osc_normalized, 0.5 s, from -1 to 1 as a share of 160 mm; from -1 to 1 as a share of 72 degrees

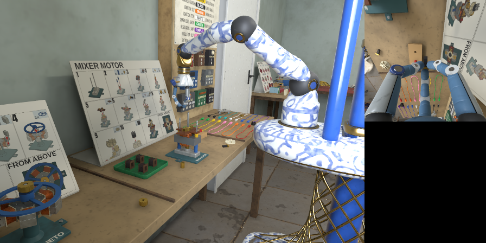R 577 73 179, 1 -1 -100, 84 -54 1, 8, tips 0 -11 146, 11 6 146, -11 5 147. Base. Camera -37 1170 412, 47 -85 -25, -87 -49 3

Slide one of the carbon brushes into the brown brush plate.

[0.000, 0.000, 0.000, 0.000, 0.000, 0.000, 1.00, 0.000, 0.000, 0.000, 0.000, 0.000, 0.000, 0.000, 0.000, 0.000, -0.221, 0.200, 0.000]
